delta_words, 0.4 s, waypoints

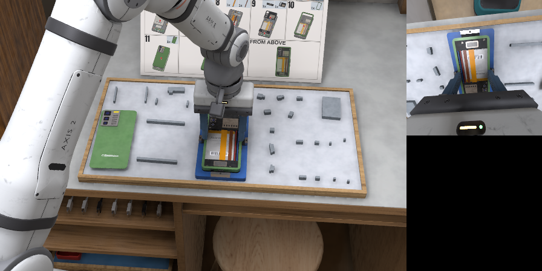R 30 863 837, 0 100 0, -100 0 8, 62. Base. Camera 912, -1 72 69, 100 1 0

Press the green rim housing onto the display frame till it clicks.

R down 13 near 1 tipaway 1 B499500500
